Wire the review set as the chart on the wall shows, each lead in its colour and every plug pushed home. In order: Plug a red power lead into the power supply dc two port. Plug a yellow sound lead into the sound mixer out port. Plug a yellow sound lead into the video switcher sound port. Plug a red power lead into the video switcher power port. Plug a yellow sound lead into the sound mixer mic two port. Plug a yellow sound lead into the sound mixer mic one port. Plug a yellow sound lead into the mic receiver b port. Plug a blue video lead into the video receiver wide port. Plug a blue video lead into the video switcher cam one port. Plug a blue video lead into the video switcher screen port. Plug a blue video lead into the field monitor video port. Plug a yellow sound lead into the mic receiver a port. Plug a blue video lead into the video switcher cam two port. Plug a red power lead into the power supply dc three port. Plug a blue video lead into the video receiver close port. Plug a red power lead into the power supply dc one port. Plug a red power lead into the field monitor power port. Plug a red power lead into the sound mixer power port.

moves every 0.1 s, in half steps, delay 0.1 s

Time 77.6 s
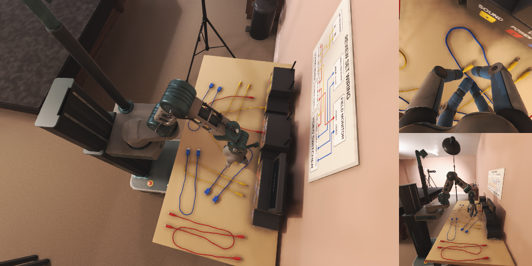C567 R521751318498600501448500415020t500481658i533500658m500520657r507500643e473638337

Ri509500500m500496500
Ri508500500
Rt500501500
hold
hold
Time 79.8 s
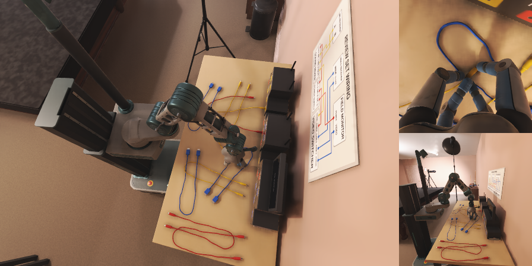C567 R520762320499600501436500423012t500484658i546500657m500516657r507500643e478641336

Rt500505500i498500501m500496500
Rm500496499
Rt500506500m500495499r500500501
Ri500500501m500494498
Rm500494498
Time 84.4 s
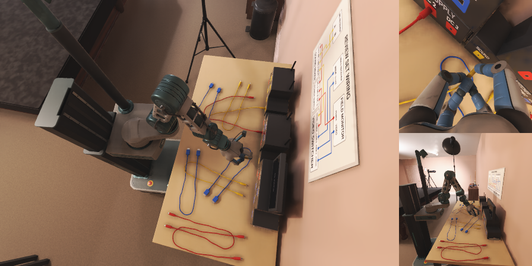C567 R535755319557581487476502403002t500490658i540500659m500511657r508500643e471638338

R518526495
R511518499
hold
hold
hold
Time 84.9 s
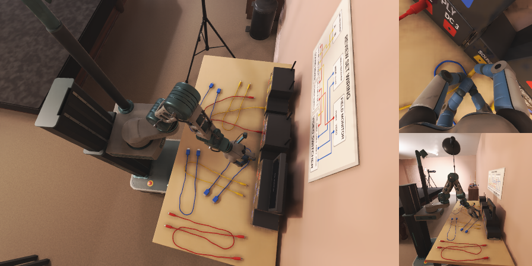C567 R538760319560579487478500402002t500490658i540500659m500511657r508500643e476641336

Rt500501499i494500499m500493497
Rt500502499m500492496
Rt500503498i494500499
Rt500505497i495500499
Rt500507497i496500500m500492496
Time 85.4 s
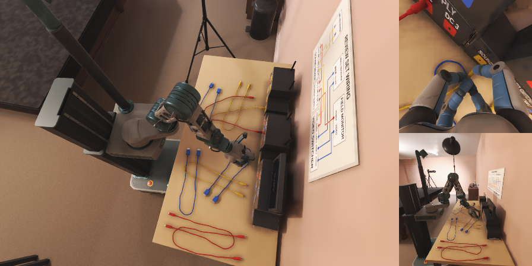C567 R538760319560579487478500402003t500489658i534500658m500510657r508500643e476641336

Rt500508496
hold
hold
hold
hold
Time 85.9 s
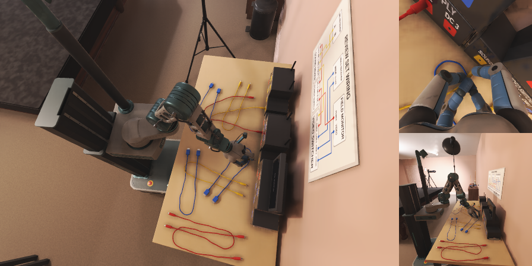C567 R538760319560579487478500402002t500490658i532500658m500511657r508500643e476641336

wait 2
R502500499500498500500
R507502498498496499500
R512502495499494498500
R516502496501494498500
R514502496500496500500
R511502497
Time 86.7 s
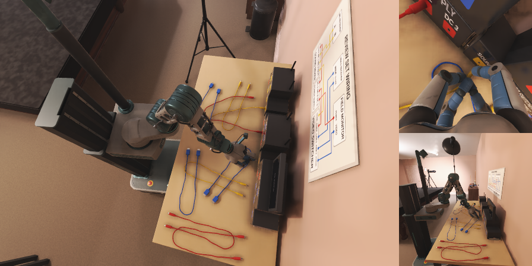C567 R541761318561578489482500402002t500490658i532500658m500511657r508500643e477642334

R509500498
R507498498
R504498499
R504500499
R504500499
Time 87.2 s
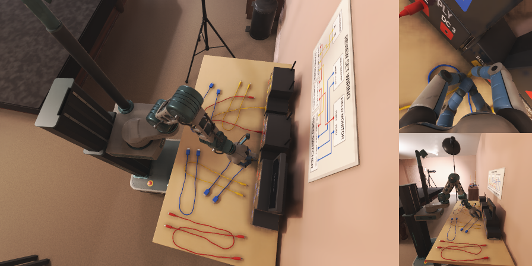C567 R542761318561579489482500402002t500490658i531500658m500511657r508500643e478643334

Rt500501500m500494497
Rm500492496
hold
Rt500504499
Rt500505498m500492496
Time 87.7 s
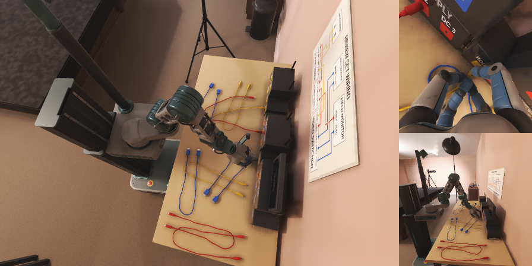C567 R542761318561579489482500402003t500489658i531500658m500510657r508500643e478643334

Rt500507496
hold
Rt500501499m500493497
R502498499499500496500m500489494
R500496500498500491500t500503498m500485491
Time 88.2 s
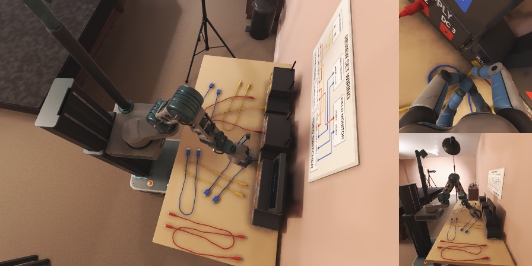C567 R543761318561579489482500402002t500489658i531500658m500510657r508500643e478643334

R500496500498500487500t500505497
R501494498497500482500t500507497
R501494498497500482500t500508496m500485491
R502496499498500485500
R505498497498500491500
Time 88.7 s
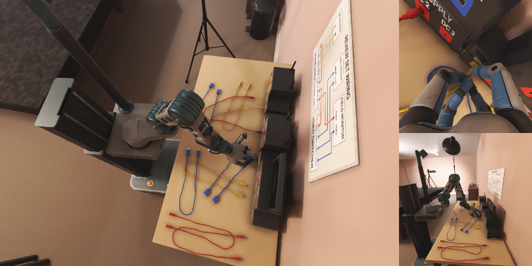C567 R542759318570570487482500402001t500489658i531500658m500509656r509500642e479645329

R505498497499500496500
R506498500
hold
hold
hold
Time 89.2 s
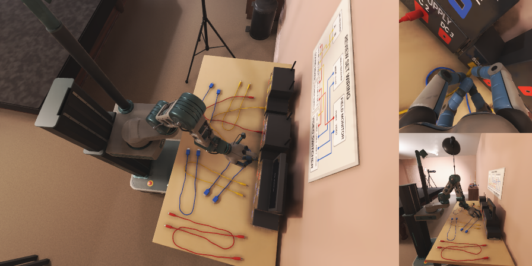C567 R543759318572568487482500402001t500489658i531500658m500509656r509500642e480645329

hold
Rm500488493
Rt500511495m500486492
Rt500515493
Rt500518491
Rt500520488
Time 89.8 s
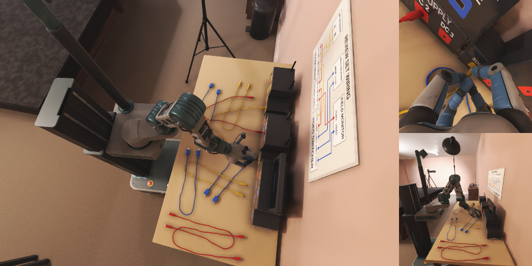C567 R543759318572568487482500402000t500491658i531500658m500510657r509500642e480645329

Rt500521486
hold
Rt500499500
hold
hold
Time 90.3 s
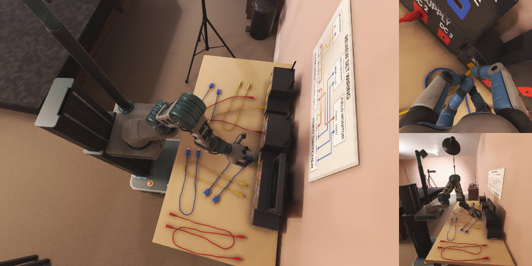C567 R543759317572568487482500402000t500493656i531500658m500506655r511500640e480645329

hold
hold
R502502499
R507502498
R511500497
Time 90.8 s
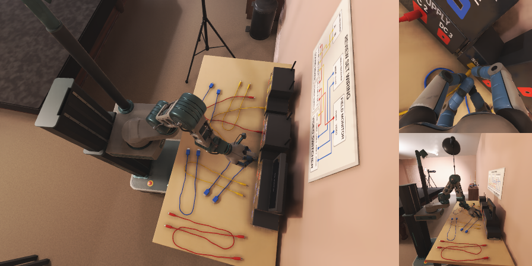C567 R544759317572568487482500402000t500492657i531500658m500506655r511500640e480645329

R513500498t500502499
R513500500
R513500500
R511500497t500503499
R511502497t500502499i501500500
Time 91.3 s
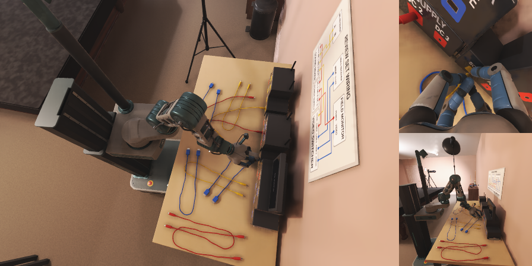C567 R546759317572568487482500402000t500492656i528500657m500506655r511500640e481646330

R509504496t500503498i504500501
R509506498t500502499i508500502
R509504498i512500503
R510502501t500503499i515500504
Rt500503499i516500504
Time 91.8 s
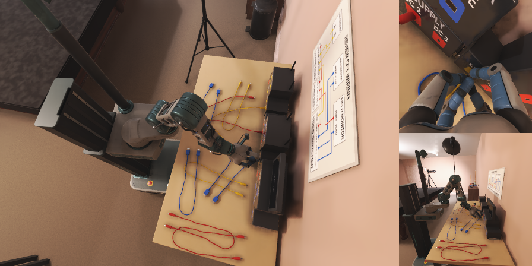C567 R547759317572568487482500402000t500492657i526500655m500506655r511500640e481646330

R510500501t500504498
hold
Rt500502498
Rt500502498
Rt500502499
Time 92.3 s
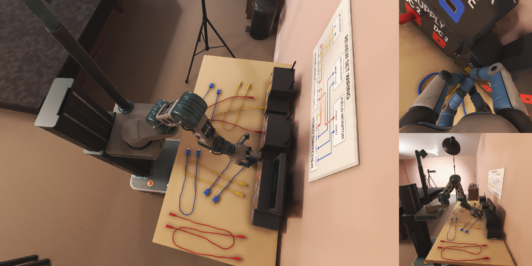C567 R547759317572568487482500402000t500492656i527500655m500506655r511500640e481646330

Rt500503499i514500503
R506498502t500502499
R499494502t500503499i514500504
R488488505t500502499i512500503
R476482505t500502499i510500503
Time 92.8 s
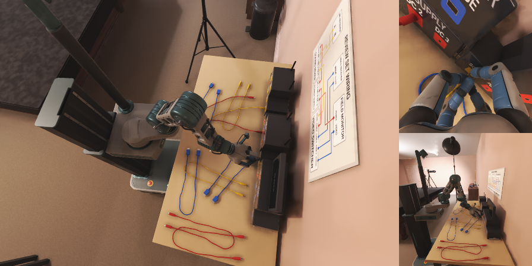C567 R546758318572568487482500402000t500491657i532500657m500506655r511500640e480645331

R460476507503500505500i506500503
R450476513506502514500i498500501e444464536
R447476518510506524500i494500499e434462562
R447482524513508535500i493500499e436466577
R449490525516512546500e450478577
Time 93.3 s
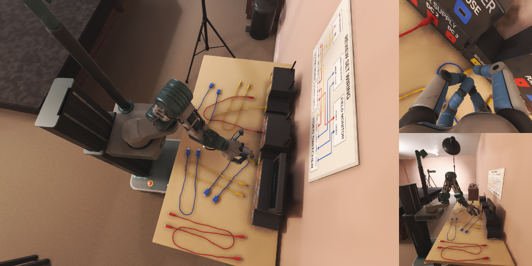C567 R534752322561579490479503402000t500491657i533500658m500506655r511500640e466636341

R453496524517516555500e473488563
R457498527518518559500e497498539
R460498524516518559500e517506520
R465500521514516552500
R472500519510512543500
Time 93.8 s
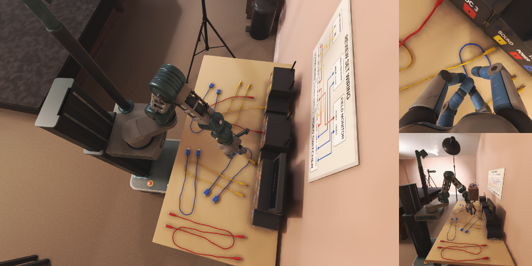C567 R521752328516599498463504407000t500491657i531500658m500506655r511500640e465636350

R480502513506510531500
R488502507503506520500
hold
hold
hold
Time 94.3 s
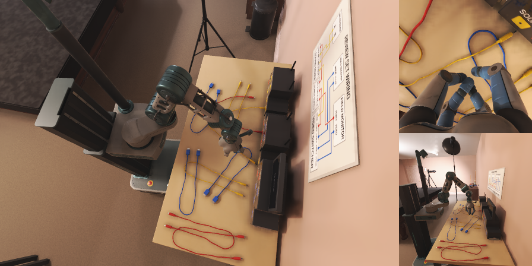C567 R518753330501600500459500409000t500491657i531500658m500506655r511500640e469638350

Rt500501499i507500499m500502501
hold
Rt500501500i508500500m500501501
Ri509500500
Ri510500501
Ri510500500
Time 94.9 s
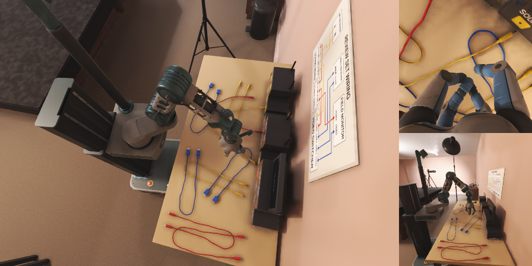C567 R518753330501600500459500409000t500491657i541500658m500509657r509500642e469638350

Ri509500500
hold
hold
hold
Rt500503499m500496498
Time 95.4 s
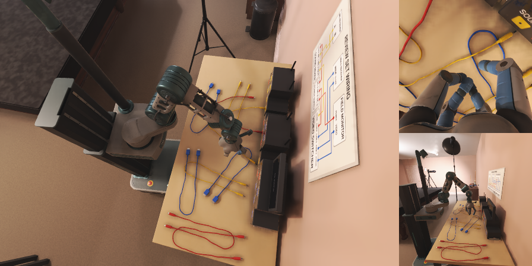C567 R518753330501600500459500409000t500492657i551500658m500509657r509500642e469638350

hold
hold
Rm500497498
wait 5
R502506507498506499500
R506512514497514497500
R511520526494524492500
R513524533493532490500
R513526535493532488500
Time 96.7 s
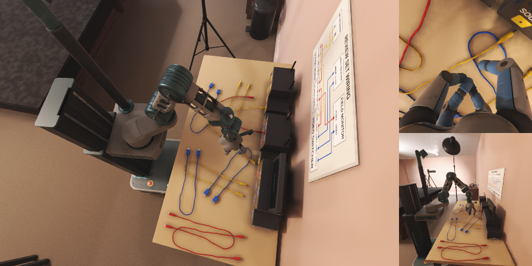C567 R520756334504600497448499415000t500492657i551500658m500509657r509500642e471639354

R512526531493530488500
R508524521494520492500
R505520512497510495500
R503514503499504498500
R500508500
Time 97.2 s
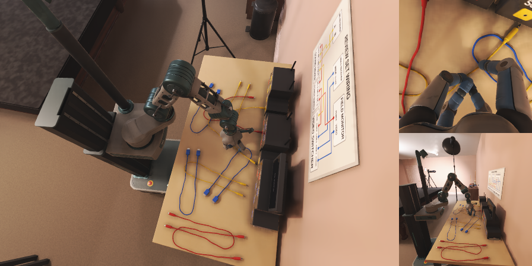C567 R522762339510599491432500427000t500492657i551500658m500509657r509500642e473641358

hold
Rt500503498
Rt500504496
Rt500504497
Rt500505497m500493495
hold
Rm500492495
Rm500492495
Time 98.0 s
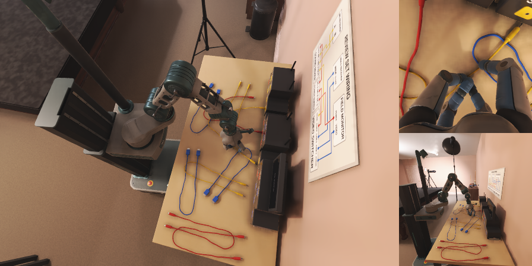C567 R522763339510599491432500427000t500492656i551500658m500508655r510500641e473641358

hold
hold
Rm500492495
hold
hold
hold
R500502500
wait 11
R500504500
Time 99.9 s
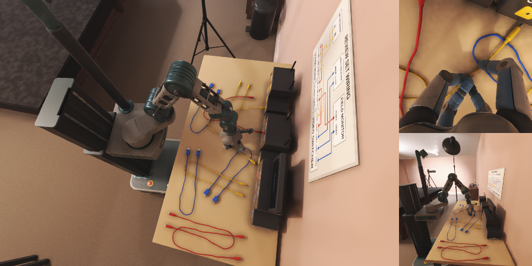C567 R522763339510599491432500427000t500492656i551500658m500508655r510500641e473641358

R500506500
Rt500507497
R498506499t500510495
Rt500513494
Rt500516492
R496506501t500518489
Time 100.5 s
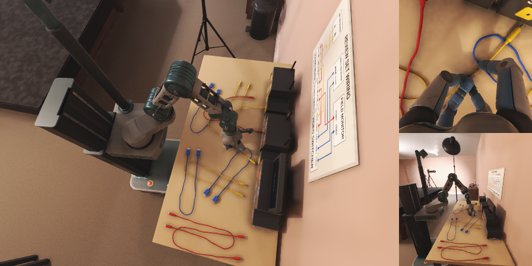C567 R522763340511599491432501426000t500495656i551500658m500509656r510500640e473641358

R488506507t500519487
R479506515t500519486
R469506526
R461506534
R455504541
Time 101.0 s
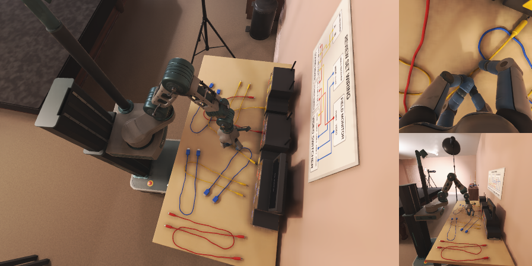C567 R517763344511599491432500427000t500496655i551500658m500509655r511500640e470640361

R455504541
R455504541
R455504539
R455504539
R455504539
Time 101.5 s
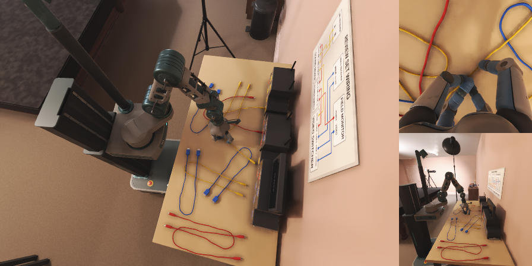C567 R506763354511599490432500426000t500496655i551500658m500509655r511500640e463637368

R457502540e468496530
R460498538e463496533
R471478527e452492530
R483458514e443486523
R494454505e447488518
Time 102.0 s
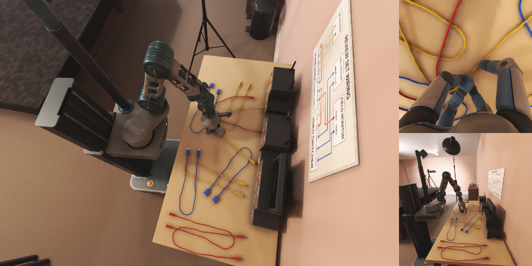C567 R497759362510599491432500426000t500496655i551500658m500510656r511500639e451634376

R498464501e463492514
R500480500
hold
R500500500
hold
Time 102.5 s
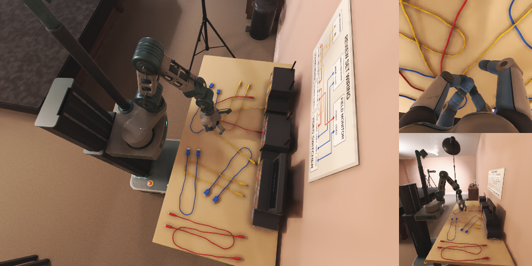C567 R497754362510599491432500427000t500496655i551500658m500510656r511500639e446633377

R502500499
R514502487503496505500
R526504474507490510500
R546506457513486518500
R558508444516482523500
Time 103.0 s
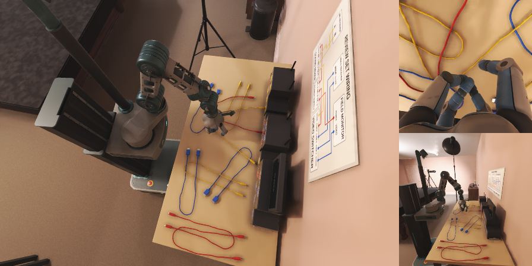C567 R502754358503600496437499423000t500496655i551500658m500510656r511500639e454635372

R561512441519480522500
R555516447517482520500
R535520464511488512500
R518524482505494506500
R506520495502498501500
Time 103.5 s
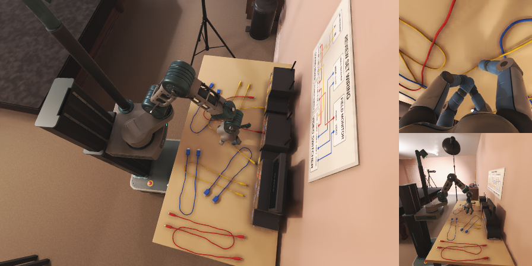C567 R513759347488599507448500415000t500496655i551500658m500510656r511500639e473643358

R502512501
hold
R500502500500500500500
R500500500
hold
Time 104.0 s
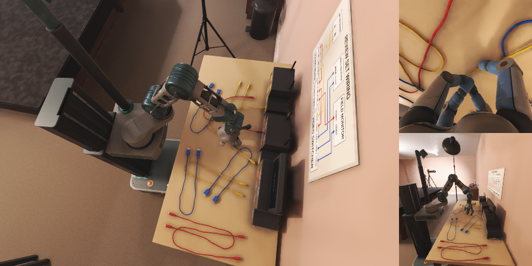C567 R514761347488599507448500415000t500496655i551500658m500510656r511500639e474644357

hold
hold
R500502500
hold
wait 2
R498498501
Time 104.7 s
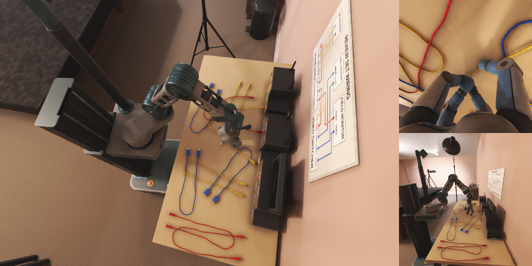C567 R513761347488599507448500415000t500496655i552500658m500510656r511500639e474644358

R495494503
R489492503500502500500
R486492506500504500500
R486498506500506500500
R488504505
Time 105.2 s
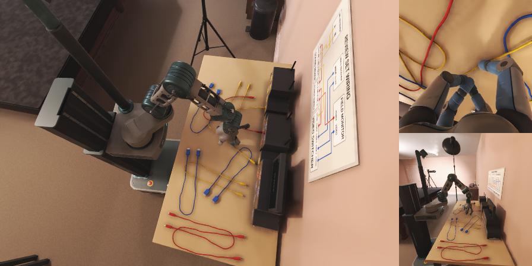C567 R511759348488599508446500416000t500496655i551500658m500510656r511500639e472642359

R493508502
R498506501
hold
hold
R500504500
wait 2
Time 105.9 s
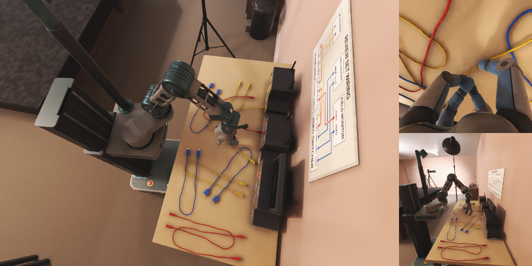C567 R510760348489599507445500416000t500496655i551500657m500510656r511500639e472642359

R490504507
R481504515
R470504525
R461504532
R456504535
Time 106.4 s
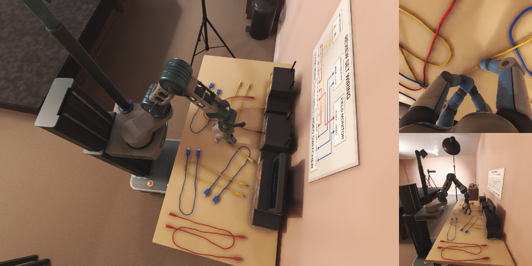C567 R505760352490599507445500416000t500496655i555500657m500510656r511500639e468640362

R456504537501500502500
R456504535
R456504535
R456504535
R456504535
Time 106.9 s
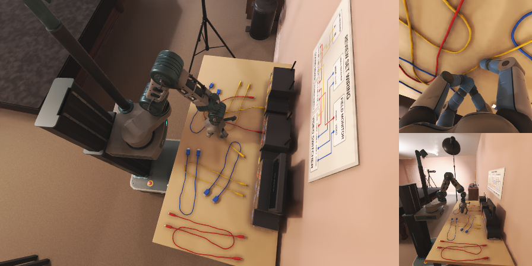C567 R495760361490599507445500417000t500496655i555500657m500510656r511500639e460637368

R456504535
R456504535
R456504535e470498525
R457500533e466500525
R465484527e460496524
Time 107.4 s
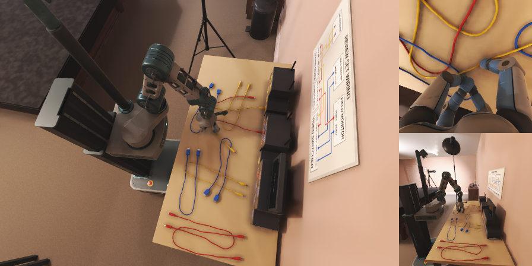C567 R484760370490599507445500417000t500496655i555500658m500510656r511500639e452636374

R478466517e455490520
R491458508
R497464503
R500480500
hold
